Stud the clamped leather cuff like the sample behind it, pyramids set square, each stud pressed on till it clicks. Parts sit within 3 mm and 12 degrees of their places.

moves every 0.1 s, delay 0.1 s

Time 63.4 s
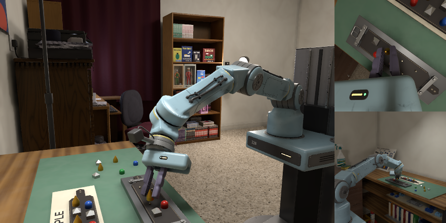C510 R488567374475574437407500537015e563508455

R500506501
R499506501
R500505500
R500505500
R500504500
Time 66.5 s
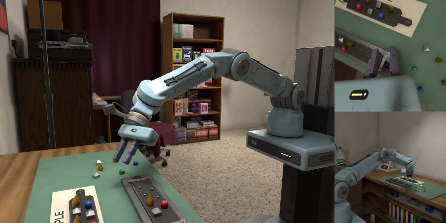C510 R466558405460573444418500558024e556497468

R470512540500511500500
R473516536500510500500e486511515
R479516528500506500500
R486514519
R494508509
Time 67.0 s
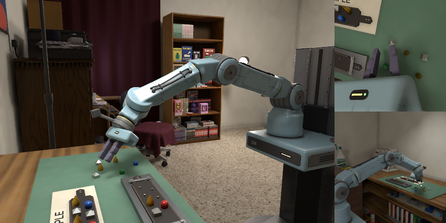C510 R452565424452573451429500570024e549501476

R498502503
hold
hold
hold
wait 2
R493508492500499500500
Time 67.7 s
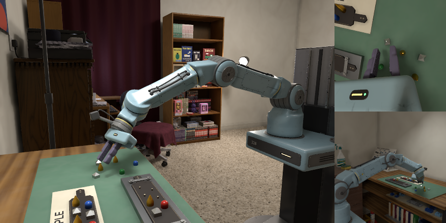C510 R451566425452573451428500570024e547503477

R487517486500498500500
R489523487
R493518493
R497511497
hold
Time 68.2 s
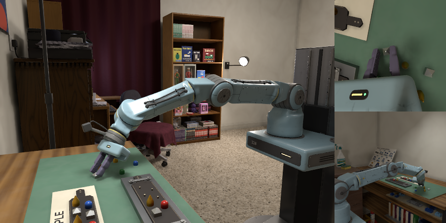C510 R446574420453573450427500568024e544520477

hold
hold
hold
R500500500500500500476
hold
hold
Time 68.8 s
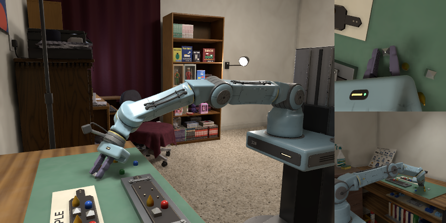C510 R446575420453573450427500568021e544522477

hold
hold
hold
hold
hold
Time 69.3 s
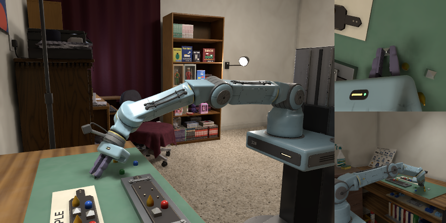C510 R446575420453573450427500568015e544522477

R501487499
R505474495
R517469486500503501500
R528477478500507500500
R537485471500510500500
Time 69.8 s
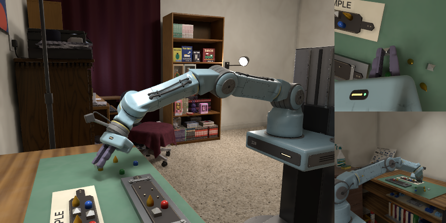C510 R451565416451572451429500571015e547512474

R539496469501512500500
R540501468501512500500
R541501467500512500500
R540500469500512500500
R541501468501512500500
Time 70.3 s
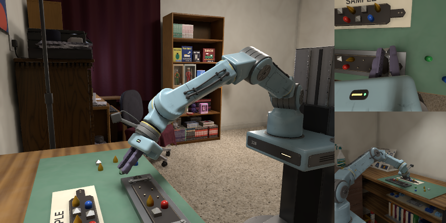C510 R472563399442572463446501584015e568498454

R539504469501512500500
R536507472500511500500
R528507478
R521507484500502500500
R510505492
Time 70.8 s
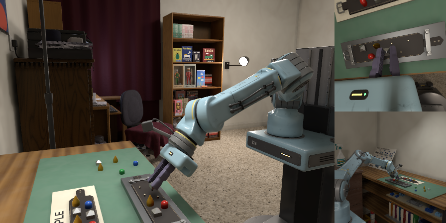C510 R491565384436572473461500592015e590504437

R503502497
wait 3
R500500500
hold
hold
R500503500
R499506501
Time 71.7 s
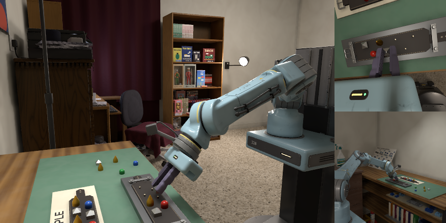C510 R492566383437573473461500592015e593506436

R499507501
R500506500
R500505500
R500504500
R500503500
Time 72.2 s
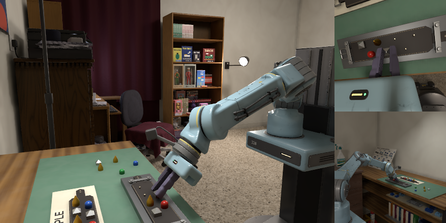C510 R492569383437573473461500592015e592507436

hold
hold
R500504501
R501508501e498501500
R501512502e498503500
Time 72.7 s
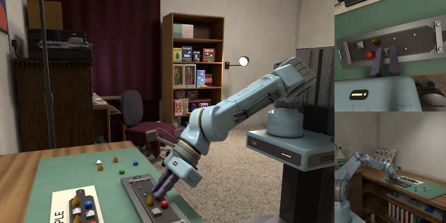C510 R492569383436572473461501592015e592508436

R502516502e499506499
R502517502e499507499
Re498507499
hold
hold
R501508502
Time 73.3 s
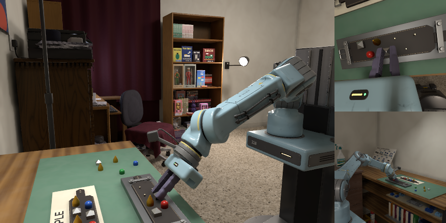C510 R492570383435571472462501592015e592507436

R500502501503500498510
R500500501502500498505
hold
hold
R500499500
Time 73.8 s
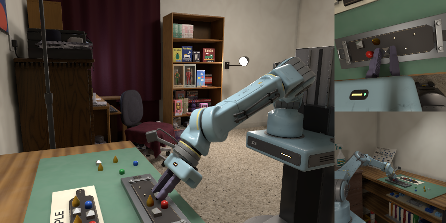C510 R492570383437573473462500592020e592507436

R499496501
R498492502
R496483506
R492475511500500500504
R482478524500501499500
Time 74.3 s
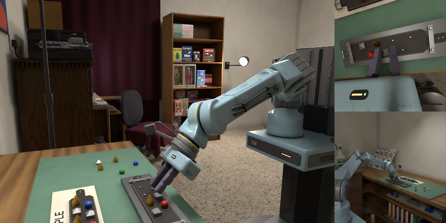C510 R491564385437573473461500592020e592505437

R472488536501501498500
R468495542502502497500
R468498544502502496500
R468501545502502495500
R467501545501502495500
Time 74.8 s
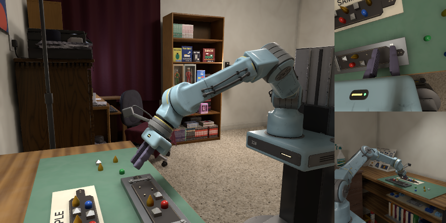C510 R476559406440577477464500593024e580497446

R467501544501502495500
R467501544502503496500e468502527
R468503544502503496500e470506526
R468504544501502495500e469511527
R469509542501502495500e469515529
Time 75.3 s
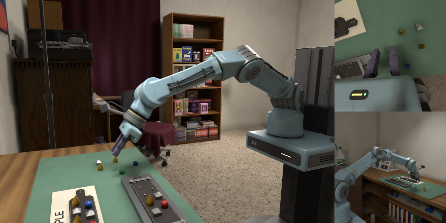C510 R458560430446582482469500595024e563497459

R471512538501502497500
R477511530501501498500
R485509521
R492505511
R497502504
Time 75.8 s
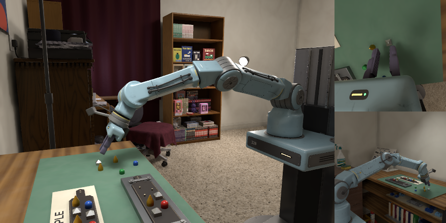C510 R446566447450585484470500596024e550505472

R500500500
hold
hold
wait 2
R494509496500495500500
R488519493500491500500
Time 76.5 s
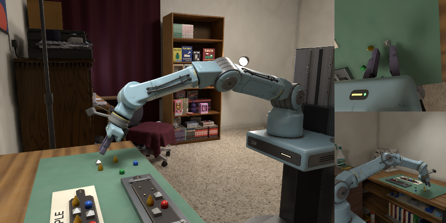C510 R445566447449585484469500595024e549506473

R489523496500494500500
R496516498
R499508499
hold
R500500500
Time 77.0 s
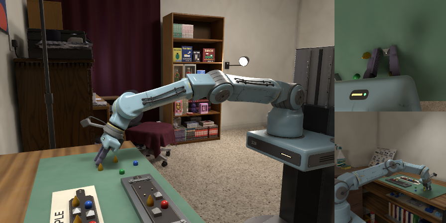C510 R442574445451585480463500593024e544517477

R500500499500500500476
hold
hold
hold
hold
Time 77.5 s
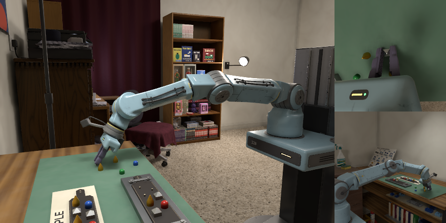C510 R442574445451585480463500593015e544517477

hold
hold
hold
R502486499
R504473495
R513469482
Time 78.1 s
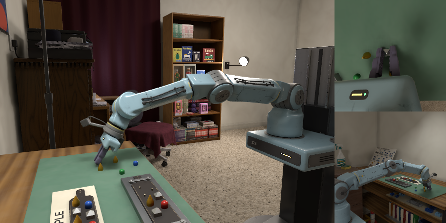C510 R442573445451585480463500593015e545516476

R521477469
R528486460
R530495458
R531500456500499500500
R531500456
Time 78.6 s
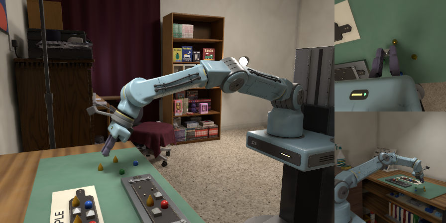C510 R453562428451585480463500593015e555506465

R532500456
R531501457
R531501457
R531501457
R529503459
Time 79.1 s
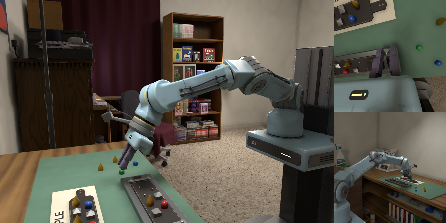C510 R470562404451585480462500592015e567507452

R527506462
R522507469
R516507478
R507504489
hold
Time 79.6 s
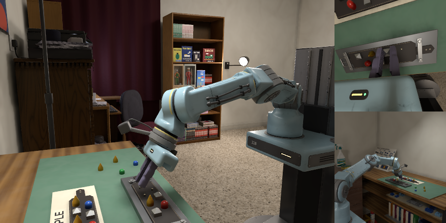C510 R483565386451585480462500592015e574513445

R500500500
hold
hold
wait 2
R500504501
R500508501
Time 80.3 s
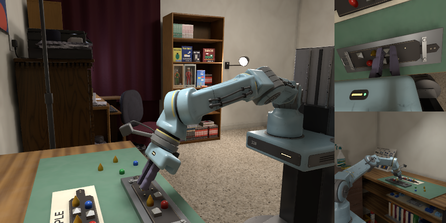C510 R484565385451585480462500592015e574514444

R500509500
R500506500
R500504500
R500504500
hold
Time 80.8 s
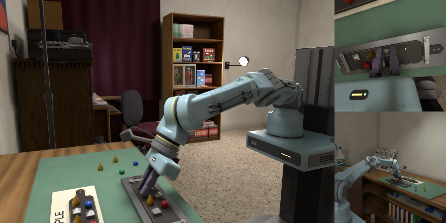C510 R484569385451585480462500592015e574516444

hold
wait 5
R500504501
R500508502
R501513502
R501516502
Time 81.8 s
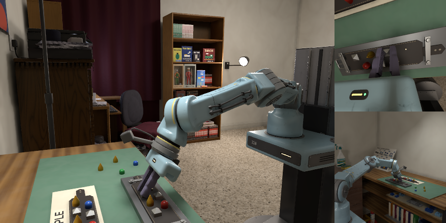C510 R484570385450584479462501592015e575516444

R501517503
hold
R501515503
hold
R501514503
R500507502
R499501502502500498510
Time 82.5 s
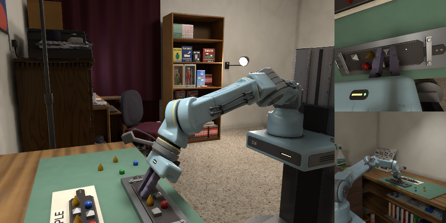C510 R484570385449583478462501592015e576515443

R499499502502500498505
hold
hold
hold
R500497501
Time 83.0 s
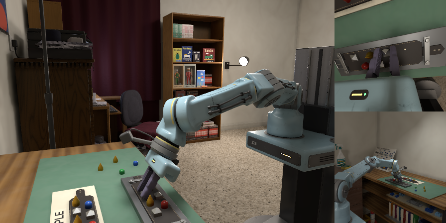C510 R484570386451585480462500592020e574516444

R499492502
R499483505e501484503
R497477511500500500504e503475505
R495478526
R493486540501500498500
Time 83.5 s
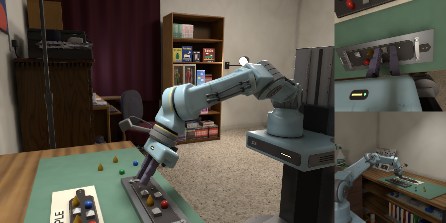C510 R483562390451585480462500592023e575510445

R493494547501500496500
R491498551502500496500
R492500550502500496500
R492501551502501496500
R491503551502501496500
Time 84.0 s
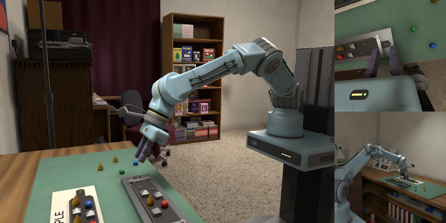C510 R479560416457588482462500592024e575492452

R491504550502500497500
R492508547501500497500
R493512542501500496500
R494512534
R496510523
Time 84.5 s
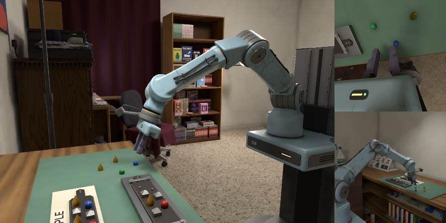C510 R474564442462591484462500593024e568485462

R498506512
hold
hold
R500500500
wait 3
R497511497
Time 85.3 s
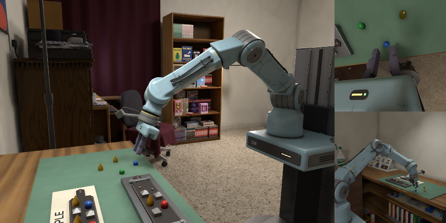C510 R474566446462591484462500593024e566484465

R494520494
R495523495e491515499
R498516498
R499509500
hold
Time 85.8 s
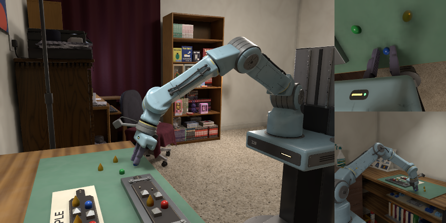C510 R472574444462591485462500593024e562490464

R500500500
R500500500500500500476
hold
hold
hold
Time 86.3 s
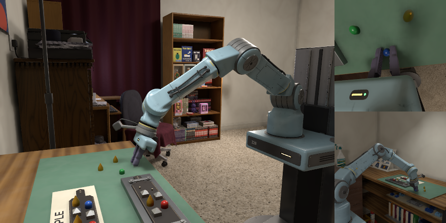C510 R472575444462591484462500593016e562490464

hold
hold
hold
hold
R501488498
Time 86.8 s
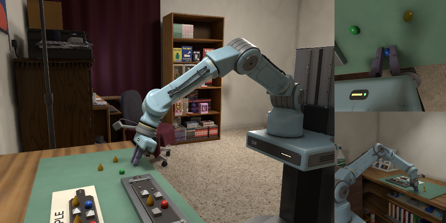C510 R472575444462591484462500593015e562490464

R502476494
R506472482500499500500
R509476469500497500500
R512486460501496500500
R514495456500496500500
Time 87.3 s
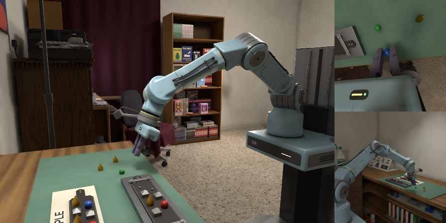C510 R475563434463591483459500591015e567487462

R514500454500496500500
R514499453500496500500
R515501454500496500500
R515501453499496500500
R513503456500496500500
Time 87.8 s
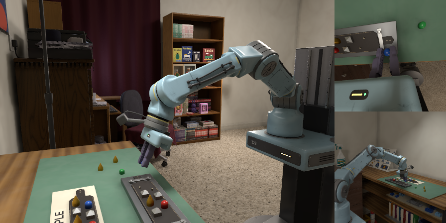C510 R483563409464592481453500588015e572494453

R512506460500496500500
R510508470
R507507478
R503504488
hold
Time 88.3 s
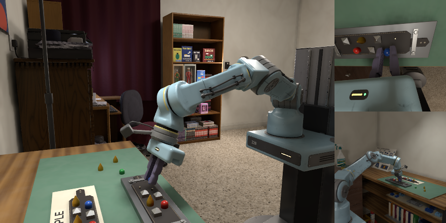C510 R488566392465591479449500586015e573506447

hold
hold
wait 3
R500504501
R500507501
R501508500
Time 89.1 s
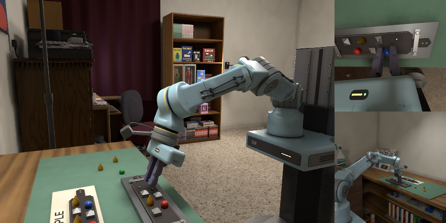C510 R488567392465591479449500586015e572507447

R501506500
R500505500
R499505500
hold
R500501500
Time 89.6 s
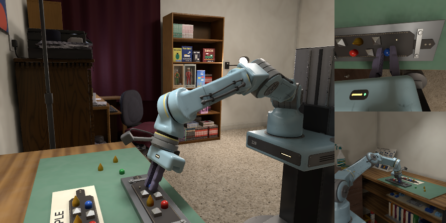C510 R488570392465591479449500586015e572509447

hold
hold
R500505501
R501509501
R501513501
R502517502
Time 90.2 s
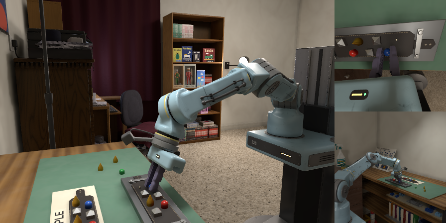C510 R488570392464591478449501586015e573508447

hold
R501517502
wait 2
R501508501
R501501501502500498510
R500499500501500499505
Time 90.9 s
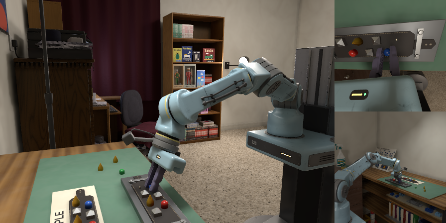C510 R488571392464591478449500586015e573508446

R500499500
hold
hold
R500496501
R499492502
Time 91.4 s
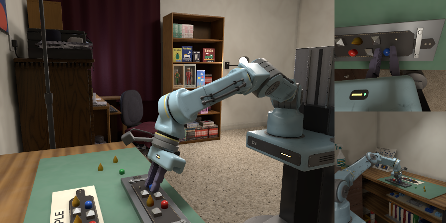C510 R488570392465591479449500586020e573508447

R496484504
R492478508500500500504
R484478518499500501500
R475485528499501502500e487486517
R469493535499501503500
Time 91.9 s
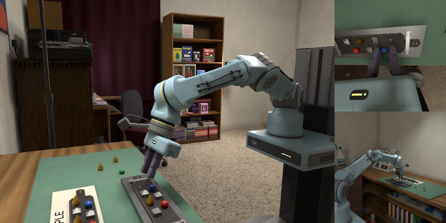C510 R485562396464591479449500586024e572503449

R468497536498501503500
R468499536498502503500
R467500537498502504500
R467502537498501504500
R468504537498501504500
